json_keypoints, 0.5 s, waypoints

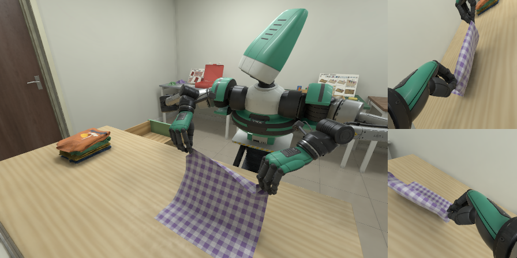R 471 -154 972, 5 25 -97, 99 9 7, 0, tips 14 43 124, 21 52 126, 4 49 126, -13 47 122, -27 49 110. L 479 123 939, 15 -16 -98, -61 77 -22, 0, tips 16 -49 120, 21 -56 125, 4 -55 125, -13 -51 121, -27 -53 109. Base. Camera 940 172 1286, -78 -50 -38, -54 84 -1
{"right": {"points": [465.2, -183.6, 1088.1, 460.8, -154.5, 971.3, 480.7, -152.7, 972.8], "thumb": [14.2, 43.2, 124.2], "index": [21.4, 52.4, 126.2], "middle": [4.3, 49.5, 125.7], "ring": [-12.6, 47.4, 121.9], "little": [-27.2, 49.2, 109.5]}, "left": {"points": [460.7, 142.3, 1055.9, 472.5, 131.1, 936.6, 484.6, 115.7, 940.9], "thumb": [16.4, -48.8, 120.2], "index": [20.5, -56.1, 125.4], "middle": [4.2, -54.8, 124.9], "ring": [-12.7, -51.0, 121.3], "little": [-27.2, -52.8, 109.1]}, "base": [0.0, 0.0, 0.000]}

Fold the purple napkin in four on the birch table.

{"right": {"points": [450.5, -183.2, 1065.0, 438.3, -154.5, 948.7, 458.2, -152.7, 948.7], "thumb": [16.5, 57.9, 118.5], "index": [20.1, 41.3, 122.0], "middle": [4.7, 45.8, 123.9], "ring": [-12.6, 47.3, 121.9], "little": [-27.1, 49.2, 109.5]}, "left": {"points": [445.6, 141.7, 1035.9, 452.4, 131.1, 916.2, 464.7, 115.8, 919.9], "thumb": [17.3, -56.6, 117.2], "index": [19.9, -46.1, 121.5], "middle": [4.6, -50.4, 122.7], "ring": [-12.7, -50.9, 121.3], "little": [-27.1, -52.8, 109.1]}, "base": [-0.1, 0.2, 0.000]}
